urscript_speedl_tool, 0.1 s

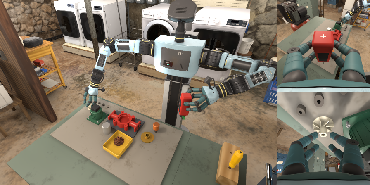R -361 710 824, -37 88 -29, 59 -1 -81, 27, tips 19 -21 131, 19 22 131, -19 21 131, -19 -21 131. L 210 470 544, -90 44 2, 3 1 100, 35, tips 18 24 130, 19 -27 131, -19 -27 131, -19 24 131. Base. Camera 766, -1 60 80, 100 2 0

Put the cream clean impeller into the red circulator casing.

speedl(in_tool([-0.003, -0.002, 0.010, 0.00, 0.00, 0.00]), a=5) # right
rq_move(214) # right
set_thumb([0.000, 0.014, 0.000]) # right
set_index([0.000, -0.011, -0.002]) # right
set_middle([0.000, -0.012, 0.000]) # right
set_ring([0.000, 0.012, 0.000]) # right
speedl(in_tool([0.000, 0.000, 0.000, 0.00, 0.00, 0.00]), a=5) # left
rq_move(210) # left
set_thumb([0.000, 0.000, 0.000]) # left
set_index([0.000, 0.000, 0.000]) # left
set_middle([0.000, 0.000, 0.000]) # left
set_ring([0.000, 0.000, 0.000]) # left
set_base([0.000, 0.000, 0.00])
